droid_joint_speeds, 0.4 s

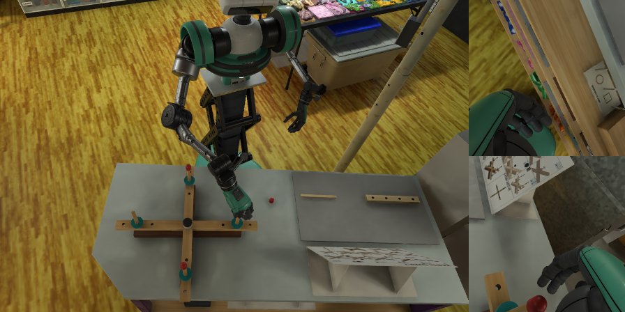R joints 46 32 -25 73 48 -72 -9, 620 -270 1064, -1 0 -100, 93 36 -1, 32, tips 15 23 125, 24 71 126, 7 71 125, -10 40 65, -22 39 59. L joints -50 23 18 128 63 -61 63, 224 218 915, 7 -91 -42, -50 -40 77, 52, tips 15 -13 124, 21 -80 125, 4 -81 125, -12 -80 121, -27 -83 110. Torso joints 413. Base. Camera 1031 -571 2077, -51 31 -80, 42 90 8

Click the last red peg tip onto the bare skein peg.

[0.01, -0.03, -0.03, 0.14, 0.03, -0.10, 0.00, 0.62, 0.000, 0.000, 0.000, 0.000, 0.000, 0.000, 0.000, 0.000, 0.000, 0.000, 0.000, 0.000, 0.000, 0.000, 0.000, 0.00, 0.00, 0.00, 0.00, 0.00, 0.00, 0.00, 0.45, 0.000, 0.000, 0.000, 0.000, 0.000, 0.000, 0.000, 0.000, 0.000, 0.000, 0.000, 0.000, 0.000, 0.000, 0.000, 0.000, 0.000, 0.000, 0.000]
